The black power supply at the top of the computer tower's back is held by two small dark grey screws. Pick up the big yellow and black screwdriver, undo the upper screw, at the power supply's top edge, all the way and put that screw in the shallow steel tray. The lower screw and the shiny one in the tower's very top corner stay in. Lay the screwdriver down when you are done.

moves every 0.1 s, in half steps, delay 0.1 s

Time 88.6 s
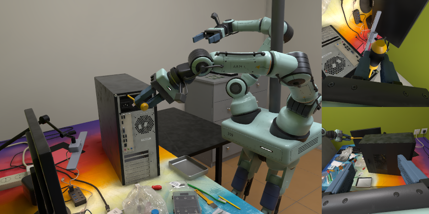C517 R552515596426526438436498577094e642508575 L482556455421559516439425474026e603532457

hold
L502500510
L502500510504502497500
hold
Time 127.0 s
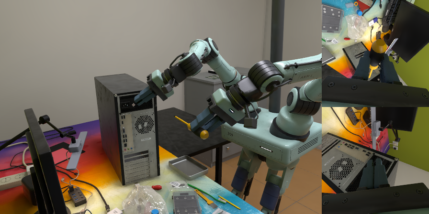C517 R479562481420558512441423474006e550523545 L524569427428567519431435470026e635530445

R601600504489470447500
R607604514487472446500
R607608528482476446500e475482579
R603612539481480445500
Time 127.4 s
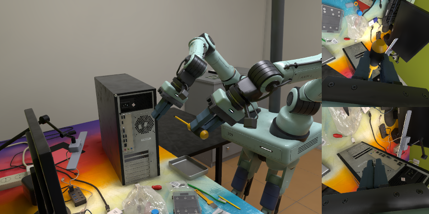C517 R495578481439579495426441467006e547519555 L524569427428567519431435470026e635530445

R598614550479482444500
R591616560479484444500
R580618568477488443500
R567618575474492446500
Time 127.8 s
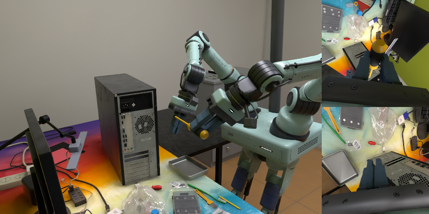C517 R511597488467592480415461464006e544517569 L524569427428567519431435470026e635530445

R555616582470498449500e456532590
R543614587468502452500
R537612591468504457500
R531610585472506463500
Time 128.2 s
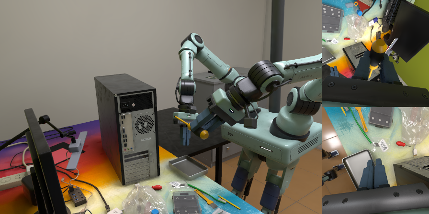C517 R521614498491594466409479465006e538520583 L524569427428567519431435470026e635530445

R523606561479506476500
R513598531
R506568510
R502536501
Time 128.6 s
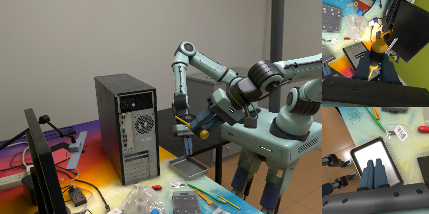C517 R526632511508587451405492471006e530531593 L524569428428567519431435470026e635530445

hold
R499502502
hold
hold
